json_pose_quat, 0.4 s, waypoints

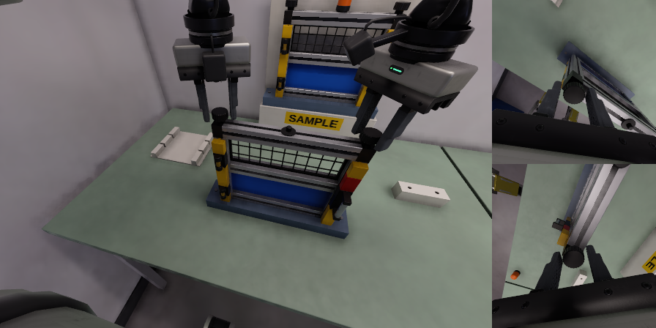R 424 -116 291, 1 0 -100, 80 60 0, 40. L 424 155 292, 0 0 -100, 40 -91 0, 40. Base. Head 15 45. Camera 119 21 481, 68 18 -71, 26 -97 0
{"right": {"position": [0.424, -0.116, 0.291], "rotation": [0.004, 0.446, 0.895, 0.000], "gripper": 0.040}, "left": {"position": [0.424, 0.155, 0.292], "rotation": [0.000, 0.978, 0.207, 0.000], "gripper": 0.040}, "base": [0.000, 0.000, 0.000], "head": [0.260, 0.785]}

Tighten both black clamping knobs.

{"right": {"position": [0.423, -0.116, 0.291], "rotation": [0.004, 0.310, 0.951, 0.000]}, "left": {"position": [0.423, 0.155, 0.291], "rotation": [0.001, 0.786, 0.618, 0.000]}}
